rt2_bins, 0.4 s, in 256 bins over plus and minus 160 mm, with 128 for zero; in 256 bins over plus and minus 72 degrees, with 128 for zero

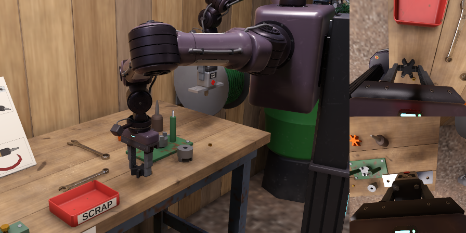R 375 -191 229, 0 0 -100, -27 -96 0, 56. L 380 283 54, 0 0 -100, 96 -27 0, 54. Base. Camera -168 1164 578, 42 -84 -33, -89 -45 1

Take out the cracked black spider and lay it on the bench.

0 128 128 128 128 128 128 149 128 130 104 128 128 128 142 128 128 128
